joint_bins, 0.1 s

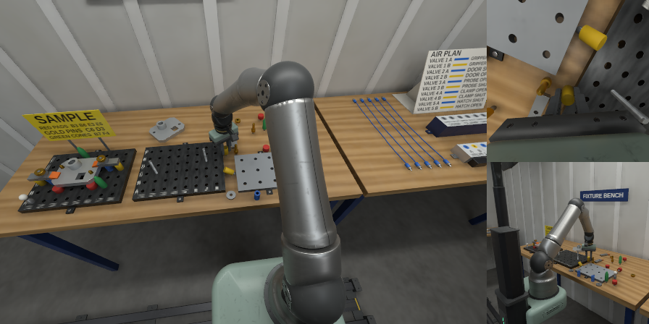R joints -4 42 17 92 -14 49 -4, 588 151 37, 0 0 -100, -51 86 0, 23. Torso joints 510. Base. Camera 8 141 666, 62 -7 -78, -12 -99 0

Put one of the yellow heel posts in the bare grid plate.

128 126 129 128 129 130 127 0 128 128 128 128
